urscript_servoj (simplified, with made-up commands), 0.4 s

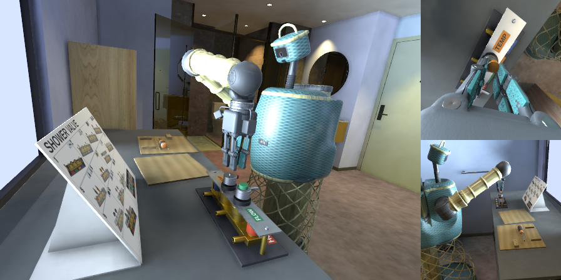R joints 118 1 75 85 -59 -81 -10, 662 261 158, -1 -1 -100, -100 4 1, 22. Torso joints 499. Base. Camera 1075 663 364, -60 -76 -25, -80 60 9
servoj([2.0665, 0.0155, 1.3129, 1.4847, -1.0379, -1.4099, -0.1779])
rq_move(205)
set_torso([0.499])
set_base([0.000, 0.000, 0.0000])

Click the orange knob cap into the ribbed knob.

servoj([2.0653, -0.0033, 1.2932, 1.4727, -1.0410, -1.3777, -0.1088])
rq_move(226)
set_base([0.000, 0.000, 0.0002])
